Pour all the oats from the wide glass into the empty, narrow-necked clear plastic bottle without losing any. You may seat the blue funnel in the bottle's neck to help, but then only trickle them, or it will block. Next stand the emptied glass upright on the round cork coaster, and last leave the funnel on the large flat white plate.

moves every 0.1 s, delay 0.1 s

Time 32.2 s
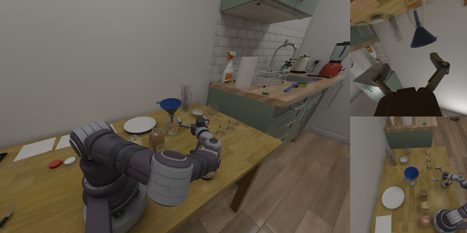C528 R521558350483512598401499483092e498532274

R524518440483507497500e493483496
R518521441484507498500e496491497
R514522443485506498500e497498497
R510521450486505499500e499504497
R507518458488504499500e500508497
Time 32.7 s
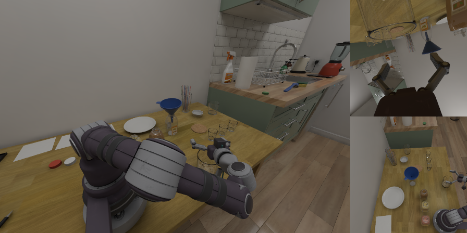C528 R530566324494535593400500494092e496529272

R504514469492503499500e500509498
R503510479494502499500e501508498
R501506488
hold
R500501498
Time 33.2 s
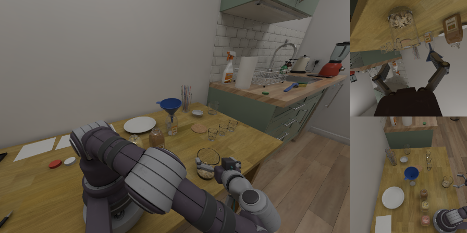C528 R531571313498545589400500498092e496531271

hold
hold
hold
R500506504
R500513508
R500523514
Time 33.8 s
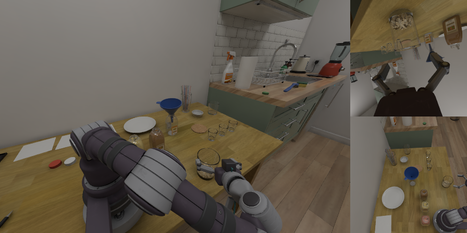C528 R531573313498545589400501498092e496532272

R500529518
R500530521
R499526521
R499518518
R500510513
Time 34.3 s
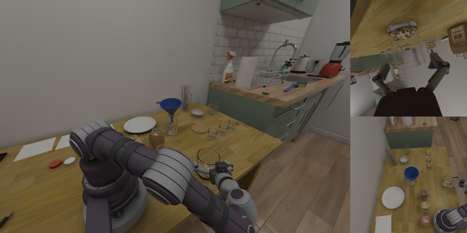C528 R531584322498545589400500498092e500537277

R500505507
hold
hold
hold
R500499500500500500468
hold
